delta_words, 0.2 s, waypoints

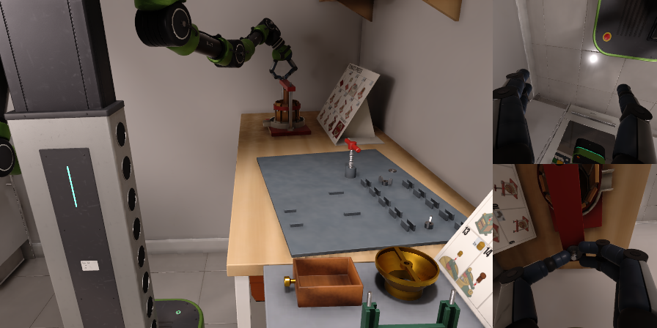R 160 251 1732, 4 100 0, -100 4 -2, 10, tips 0 -15 128, 12 13 131, -12 13 131. L -672 593 1220, 0 95 30, -1 30 -95, 126, tips 0 75 145, 12 -74 147, -12 -74 147. Base. Camera 1339, -1 36 93, 100 4 0

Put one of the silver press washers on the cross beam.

R right 0 tipaway 0 open 5t500497500i500504500m500504500 L away 1 tipaway 1i500500500m500500500 B500500501
